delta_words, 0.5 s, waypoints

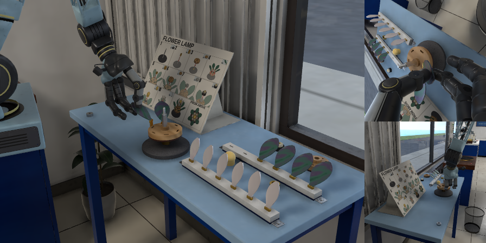R -158 493 1284, 50 77 -40, -70 63 34, 0, tips 0 -1 170, 30 50 178, 0 20 177, -30 50 178. Base. Camera 640, -1 40 92, 100 3 0

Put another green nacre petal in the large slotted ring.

R right 1 down 7 away 1t500503498i500500500m500493498r500500500 B500500500
